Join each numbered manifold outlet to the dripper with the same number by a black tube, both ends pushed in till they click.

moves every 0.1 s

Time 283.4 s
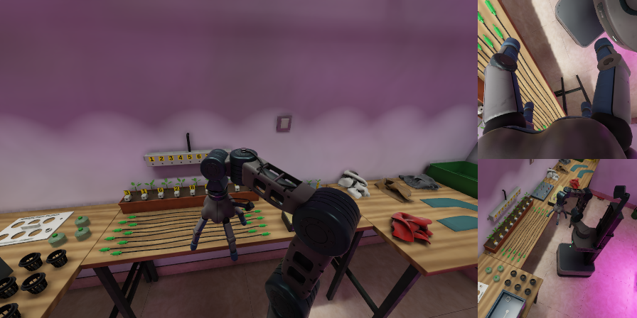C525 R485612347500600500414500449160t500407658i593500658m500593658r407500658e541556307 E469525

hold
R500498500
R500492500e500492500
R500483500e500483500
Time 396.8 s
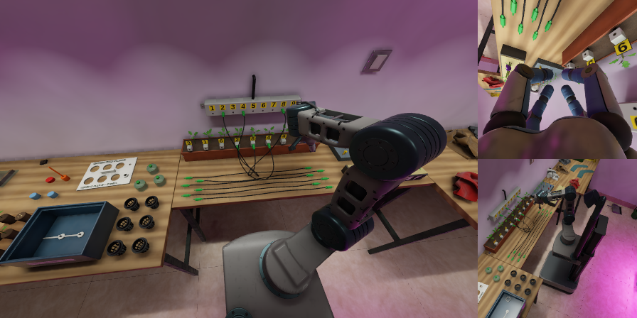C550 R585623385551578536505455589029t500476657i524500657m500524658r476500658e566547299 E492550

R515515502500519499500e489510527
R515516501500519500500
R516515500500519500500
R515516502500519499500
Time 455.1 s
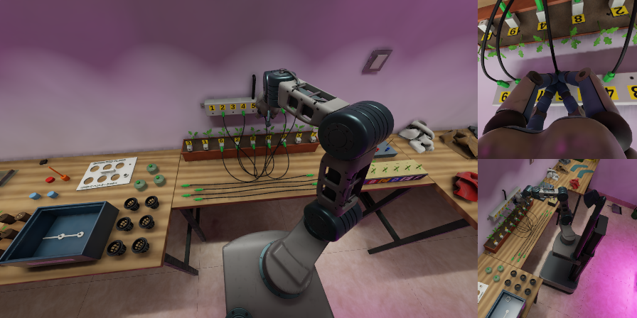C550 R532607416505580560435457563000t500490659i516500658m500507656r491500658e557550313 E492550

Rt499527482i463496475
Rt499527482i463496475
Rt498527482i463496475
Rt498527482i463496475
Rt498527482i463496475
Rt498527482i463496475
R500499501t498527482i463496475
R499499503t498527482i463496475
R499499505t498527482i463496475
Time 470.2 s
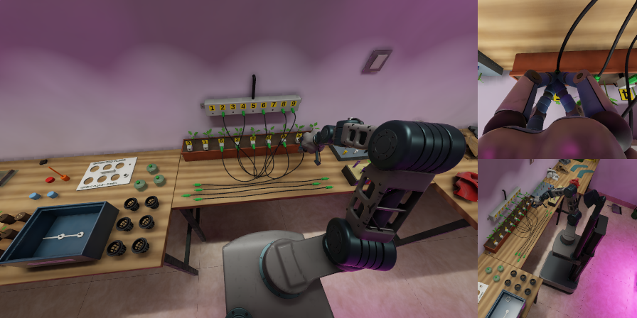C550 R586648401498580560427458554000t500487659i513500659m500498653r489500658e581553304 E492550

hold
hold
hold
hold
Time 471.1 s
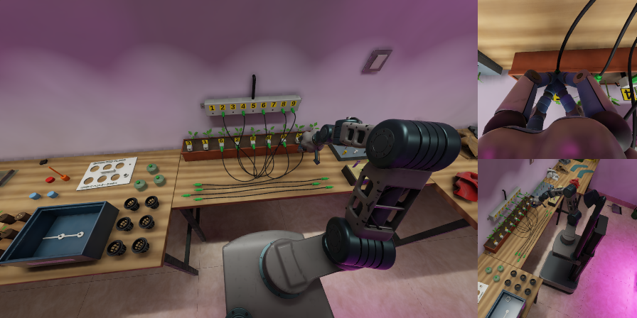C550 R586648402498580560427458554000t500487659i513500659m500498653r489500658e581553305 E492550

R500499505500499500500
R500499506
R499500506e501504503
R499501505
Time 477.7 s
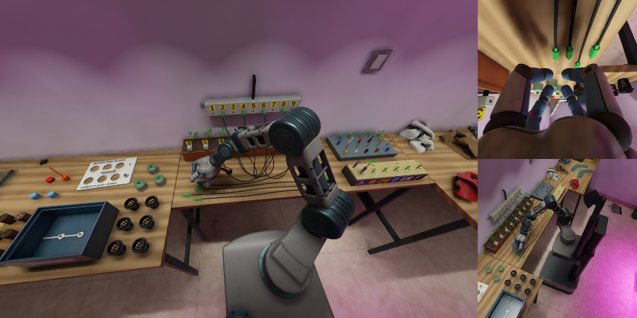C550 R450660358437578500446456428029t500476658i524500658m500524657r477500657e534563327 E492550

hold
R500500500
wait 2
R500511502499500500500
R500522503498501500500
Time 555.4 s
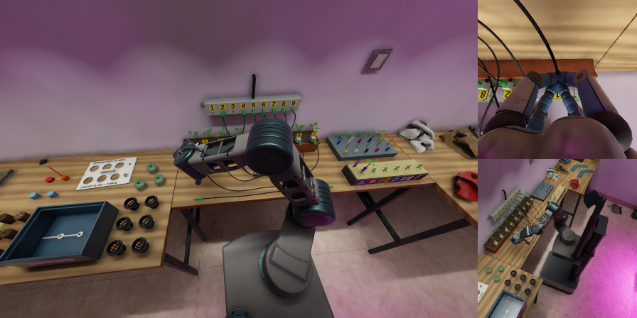C550 R458643375497580560426458553000t500489660i514500660m500507657r492500659e517560311 E492550

R500509533500507500500
R498509532
R498507526
R498504519
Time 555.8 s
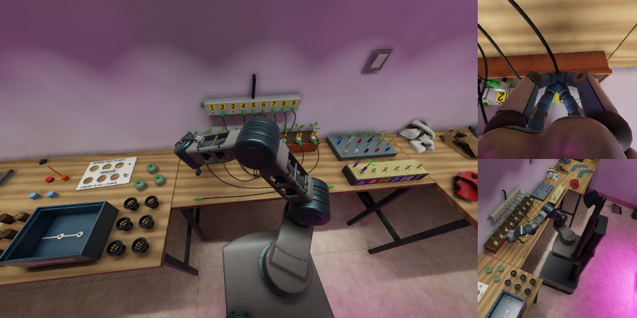C550 R457647387499580560428458556000t500489660i514500660m500507657r492500659e511564318 E492550

R499501510
R500500503
hold
hold
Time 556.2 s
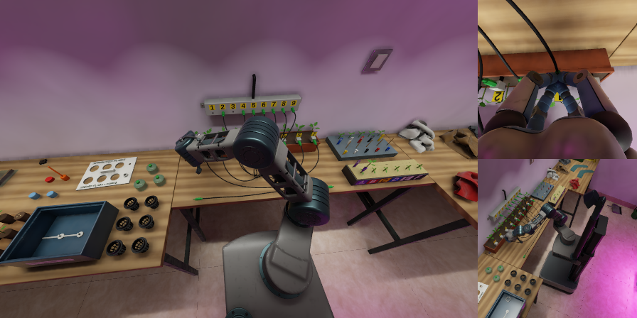C550 R457647389499580560428457555000t500489660i514500660m500507657r492500659e511564319 E492550

R500500500
hold
hold
hold
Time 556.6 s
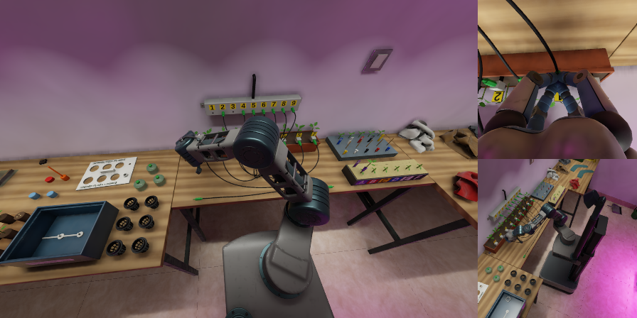C550 R457647389499580560428457555000t500489660i514500660m500507657r492500659e511564319 E492550

hold
hold
hold
R500499502500501500500
R500499504500502500500
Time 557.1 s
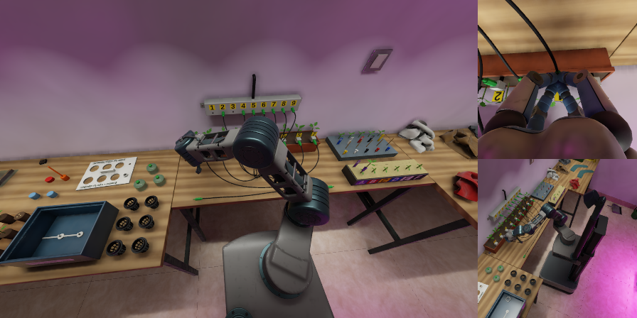C550 R457647389499580560429457556000t500489660i514500660m500507657r492500659e511564319 E492550

R499499505
R499499505
R500500505
R500500506
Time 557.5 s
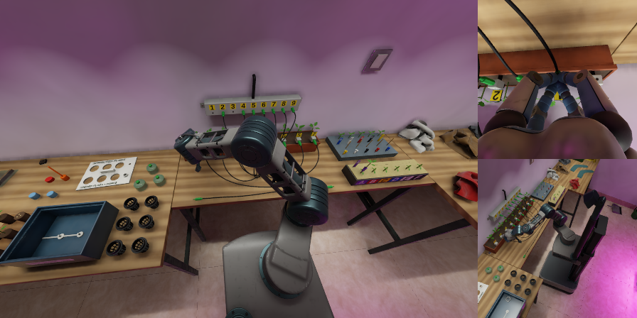C550 R457647392500580560429458557000t500489660i514500660m500507657r492500659e510565320 E492550

R500500506
R499499506501500500500
R499499507
R499499509
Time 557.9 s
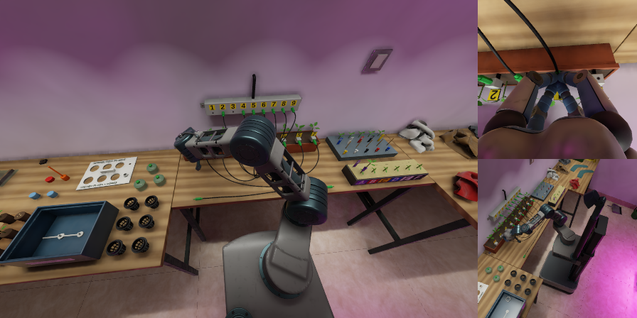C550 R457647394500580560429458557000t500488660i514500660m500507657r492500659e509565322 E492550

R499499509
R500499510
R500500512
R500500513
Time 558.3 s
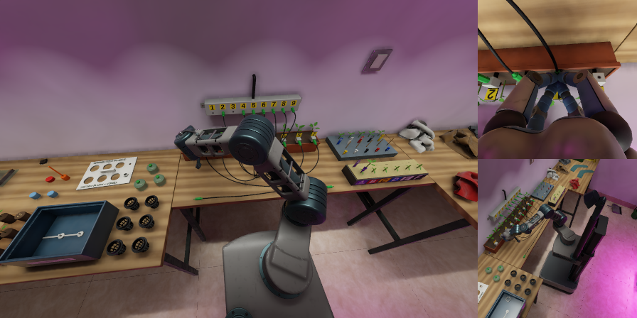C550 R457647395500581559429459557000t500488660i514500660m500507657r492500658e508566323 E492550

R499500512
R499500514e499506505
R500501501501500500500e500500499
hold
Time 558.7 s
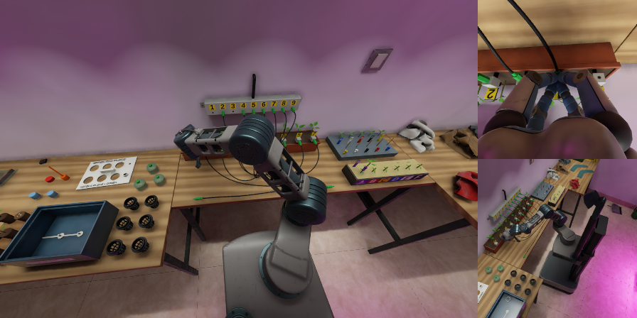C550 R457647395501581559428459557000t500488660i514500660m500507657r492500658e508566323 E492550

hold
R501500502501501501500
hold
R500500502
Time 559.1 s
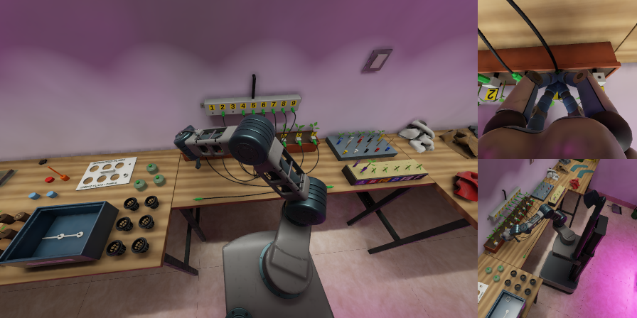C550 R456647395500581559429459557000t500488660i514500660m500507657r492500658e508566323 E492550

R501500502502500500500t500543464i444500440m500452446r552500441
R501500500t500532475i455500461m500463466r540500462
R501500499t500507492i485500488m500493491r510500489
Rt500490497i508500497m500515500r487500498
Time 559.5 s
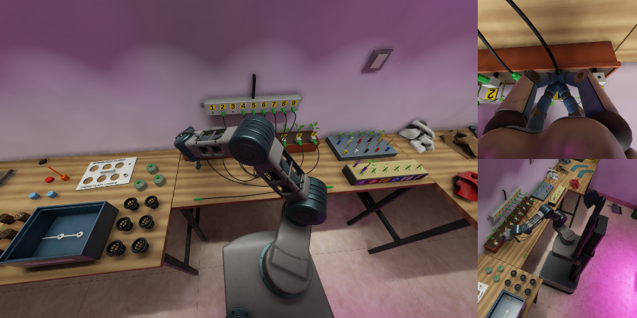C550 R457647395500580560429458556003t500487658i515500658m500509655r490500657e509566322 E492550

R501500498t500488498i510500498m500516501r485500499
R501500496t500487500i511500500m500514503
R501498495t500493501i509500501r492500502
R501490491t500499501i503500501r497500501
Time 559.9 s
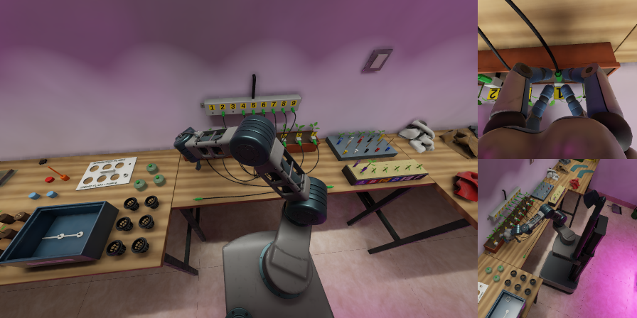C550 R457646393500580560429458556030t500474657i526500657m500523657r477500657e509565321 E492550

R502482485i499500500
R503477475
R504476466500501500500t500501500
R506474459
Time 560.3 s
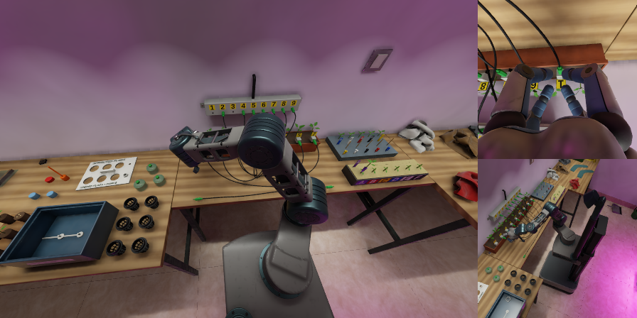C550 R458636381500579561429457556029t500476658i524500657m500524658r476500657e513560316 E492550

R510474456500502500500
R522479461500506500500
R535487469500511500500
R546496481500515499500
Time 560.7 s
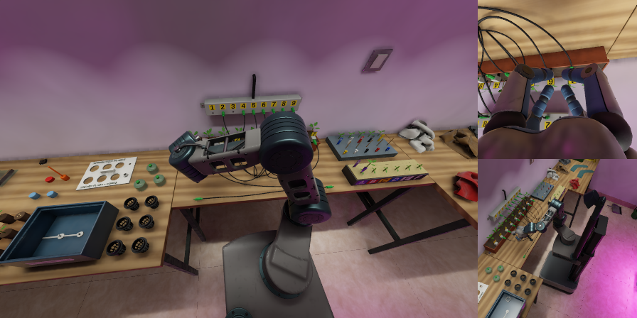C550 R469629366506579561436456563028t500476658i524500657m500524658r476500657e522554308 E492550

R552503490500517499500
R554506495500518500500
R555507497500518500500
R555507497500518499500e521499494
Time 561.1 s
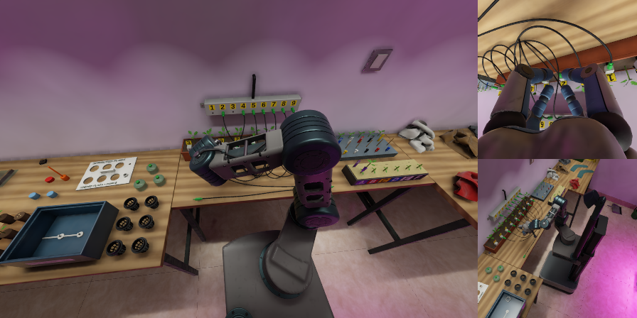C550 R493631364521579558454456577028t500476658i524500657m500524658r476500657e532551305 E492550

R554507497500518499500e520500493
R554507497500518500500e521498495
R554507497500518500500e521494498
R553507498500517499500
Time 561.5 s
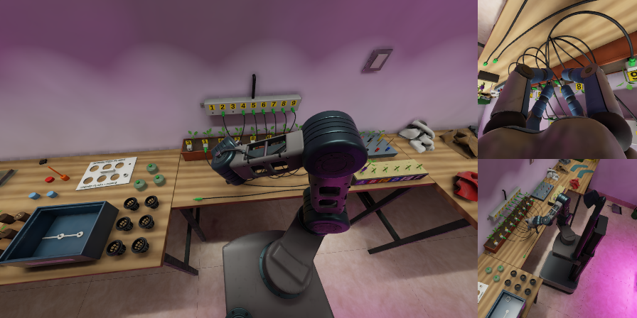C550 R516634362535579551475455586028t500476658i524500657m500524658r476500657e542550303 E492550

R553507498500517499500
R554508498500518500500
R554508498500518500500
R553508497500517500500
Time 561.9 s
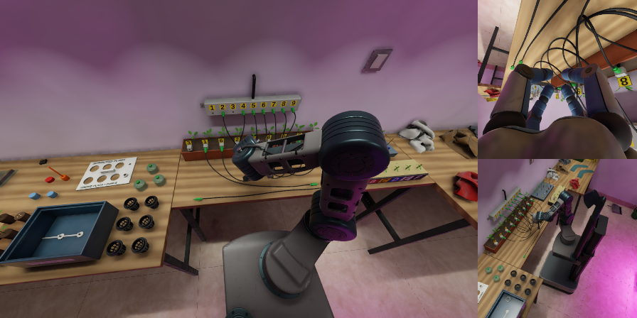C550 R540638361547579540498455589028t500476658i524500657m500524658r476500657e550549301 E492550

R553507498500517500500
R553507498500517500500
R554507498500517499500
R554507497500517499500
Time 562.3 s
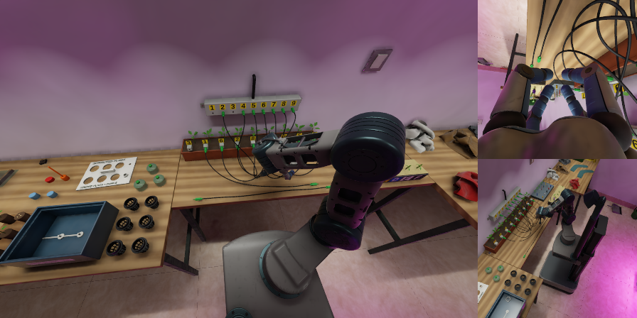C550 R563641360556578527521455587028t500476658i524500657m500524658r476500657e556549300 E492550

R553507497500517500500
R553507498500517500500
R553507498501517499500
R550512498501516499500
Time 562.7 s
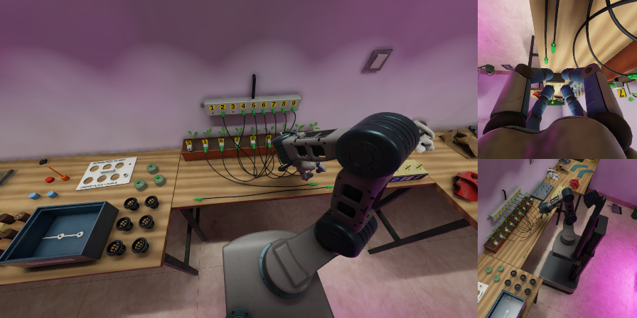C550 R586645358561578512542455579028t500476658i524500657m500524658r476500657e561549302 E492550

R543518498500513500500
R527527499500508500500e501512518
R511532500e496515517
R502529501501501500500e494513517
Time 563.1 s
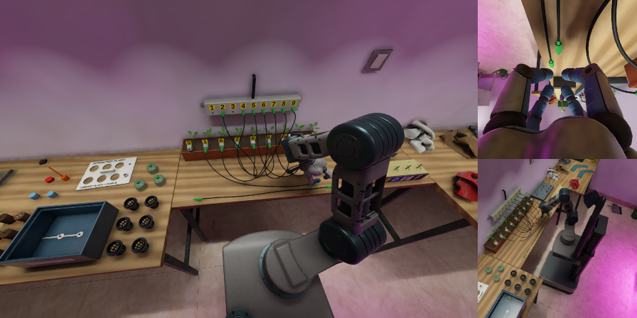C550 R597656358562578506550455574028t500476658i524500657m500524658r476500657e562554309 E492550

R500521500
R499511500
hold
hold
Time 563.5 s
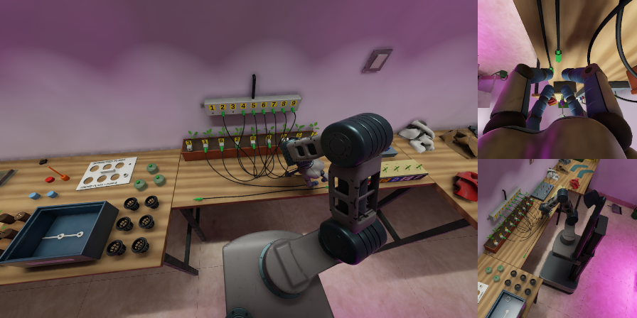C550 R596660358562578506550454574028t500476658i524500657m500524658r476500657e561556313 E492550

hold
hold
R501510502499498499500
R501521505498497499500
R501524505498497499500
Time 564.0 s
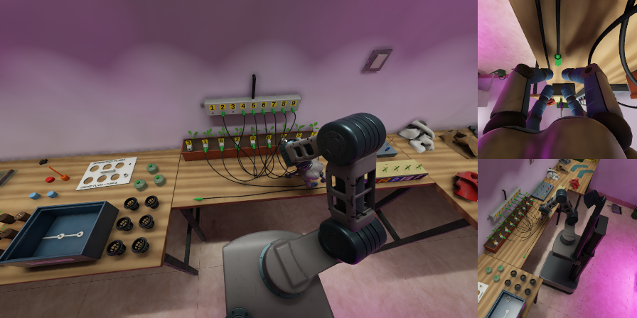C550 R597665359563578506548455575028t500476658i524500657m500524658r476500657e559558316 E492550

R500520503
R500514501
R500509501
R500505500
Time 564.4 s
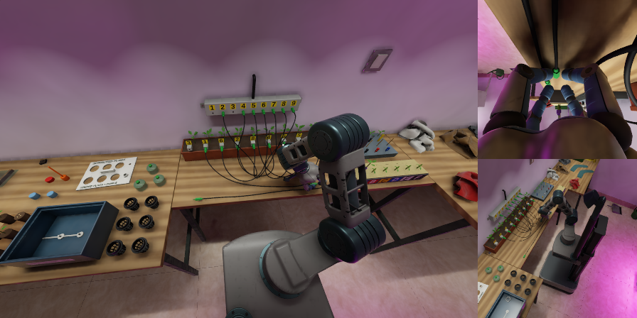C550 R597671360563577506547455576028t500476658i524500657m500524658r476500657e557562321 E492550

hold
hold
hold
Rt500505500i495500500m500495500r505500500
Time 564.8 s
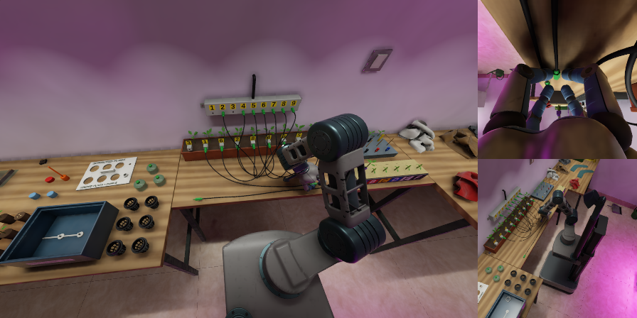C550 R597672360563577507547455576028t500476658i524500657m500524658r476500657e557562321 E492550

hold
Rt500506500i495500500m500495500r505500500
Rt500506500i495500500m500495500r505500500
Rt500506500i495500500m500495500r505500500
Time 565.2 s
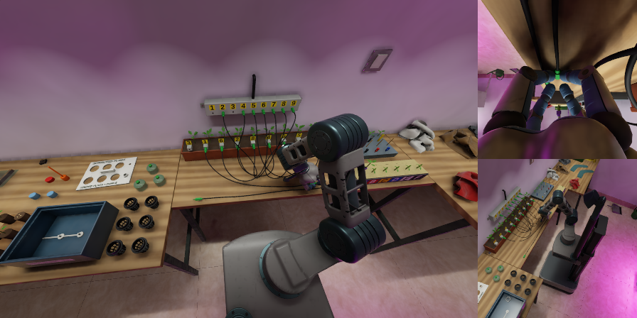C550 R597672360563577507547455576017t500483658i519500657m500518658r482500658e557562321 E492550

Rt500506500i495500500m500495500r505500500
Rt500506500i494500500m500494500r505500500
Rt500507499i493500499m500494500r505500500
Rt500508499i492500499m500494500r505500500
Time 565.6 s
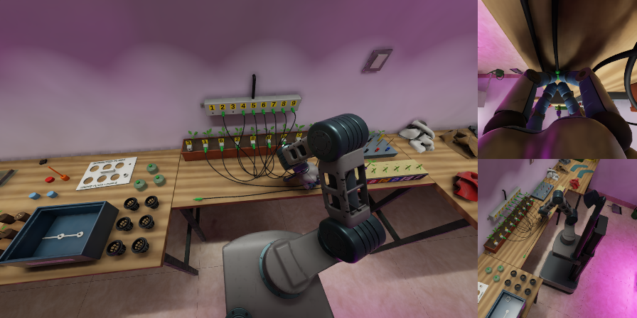C550 R597672360563577507547455576007t500486659i517500659m500512658r487500658e557562321 E492550

Rt500509498i491500498m500494500r506500500
Rt500510498i490500498m500493499r506500499
Rt500507497i492500497m500496498r503500498
Rt500515491i480500489m500484490r516500490
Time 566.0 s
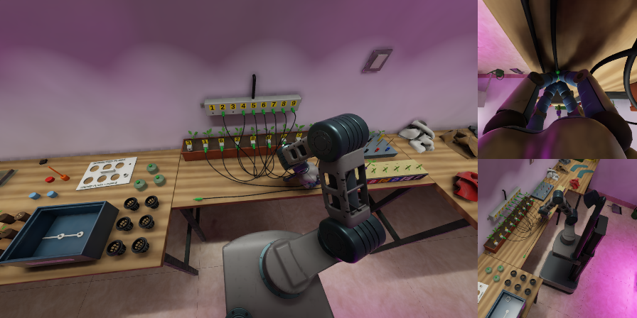C550 R597671360563577507547455576003t500488661i516500661m500510659r488500659e557562321 E492550

Rt500525484i466500478m500470479r530500480
Rt500531479i458500469m500463471r537500472
Rt500531480i459500470m500464473
Rr536500473
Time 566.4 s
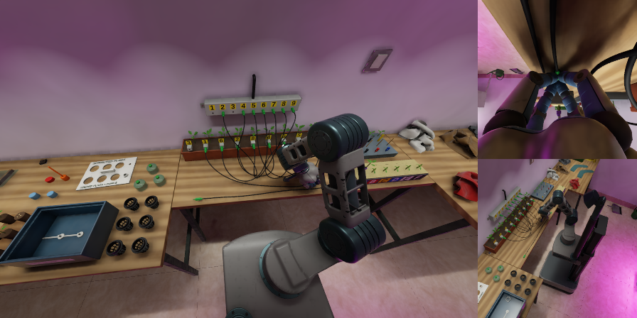C550 R597672360563577507547455576000t500488660i515500660m500507657r490500658e557562321 E492550

Rt500529482i462500474m500469477r533500477
R501501501t500523487i470500481m500476484r526500484
Rt500518490i476500487m500483489r519500489
R500501500t500520489i475500486m500481488r521500488
Rt500522488i471500483m500477485r525500485
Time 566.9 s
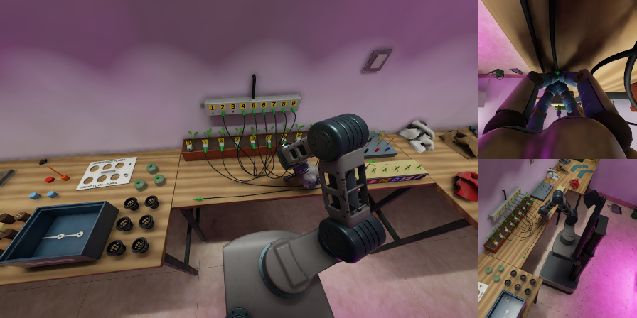C550 R597672360563577507547455576000t500488660i515500660m500508658r490500658e557562321 E492550

Rt500524486i468500480m500474482r528500482
Rt500527484i465500477m500471479r531500479
Rt500529482i462500474m500468476r534500476
Rt500531480i459500470m500465473r536500472
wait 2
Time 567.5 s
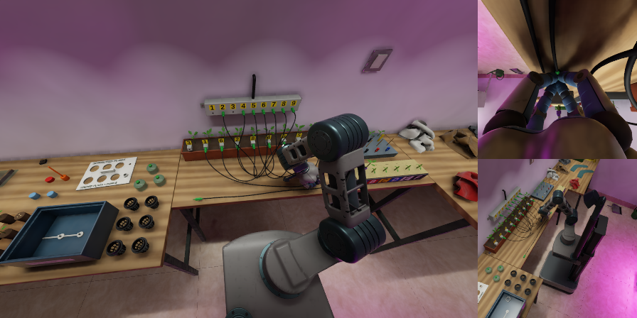C550 R597672360563577507547455576000t500489660i515500660m500507657r490500658e557562321 E492550

R500490500
R500478500
R499465501500499500500t500526484i466500477m500472480r530500479
R496459502500498500500t500520489i474500485m500480488r522500487
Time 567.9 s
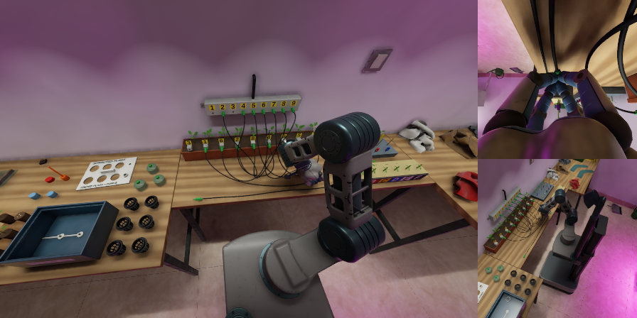C550 R597663360563578507546455577000t500489660i515500660m500507658r490500658e559557316 E492550

R484459503500495500500t500521488i473500484m500479487r522500486
R471462505499491500500t500523486i469500481m500476483r526500483
R460469507499488500500t500525484i466500478m500472480r529500480
R455476508500486500500t500528483i463500475m500469477r532500477
